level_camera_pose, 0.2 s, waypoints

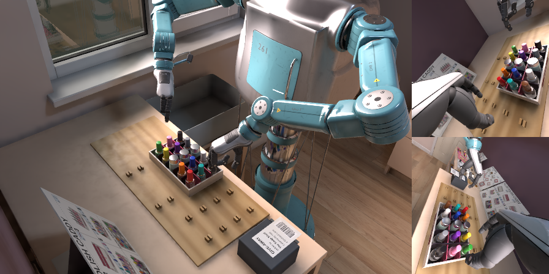R -118 736 999, -3 100 -4, 2 -4 -100, 36, tips 15 12 124, 15 82 126, 6 44 74. L 60 761 773, 0 100 0, 98 0 18, 29, tips 15 -16 125, 15 -77 126, 6 -43 74. Base. Camera 922, 1 64 76, 100 -1 0
R471684500497600496502496400036t500500500i500500500m500500500 L515690443500600500598500518029t500500500i500500500m500500500 B500500500

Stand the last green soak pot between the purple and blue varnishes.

R463684511497600496502496400036t500499500 Lt500501500m500500499
